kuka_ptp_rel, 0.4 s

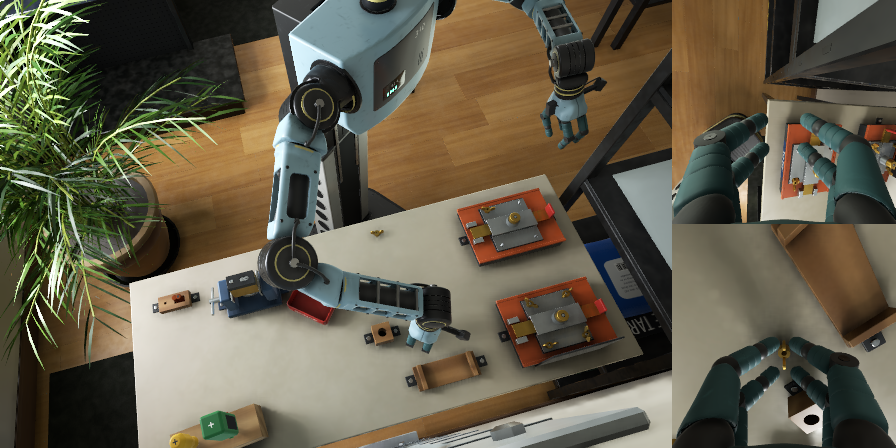R joints 57 62 -88 93 -108 64 -71, 429 -322 29, 0 0 -100, 27 -96 0, 9, tips 19 -12 131, 19 13 131, -19 15 131, -19 -13 131. L joints 30 58 -39 126 -128 92 19, 431 248 182, 28 0 -96, 82 -51 24, 33, tips 19 25 131, 19 -24 131, -19 -24 131, -19 24 131. Torso joints 831. Base. Camera 483 -593 1138, -32 30 -90, 78 63 -7

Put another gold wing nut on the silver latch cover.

R: PTP_REL {A1 -0.20, A2 -0.05, A3 -0.03, A4 -0.26, A5 -0.03, A6 -0.26, A7 -0.16}
R: GRIP(0.0)
R: SET_thumb({thumb_x 0.0, thumb_y 5.4, thumb_z 0.0})
R: SET_index({index_x 0.0, index_y -6.6, index_z 0.1})
R: SET_middle({middle_x 0.0, middle_y -5.6, middle_z 0.0})
R: SET_ring({ring_x 0.0, ring_y 5.0, ring_z 0.0})
L: PTP_REL {A1 0.03, A2 -0.05, A3 -0.03, A4 -0.01, A5 -0.02, A6 0.05, A7 0.01}
L: GRIP(33.0)
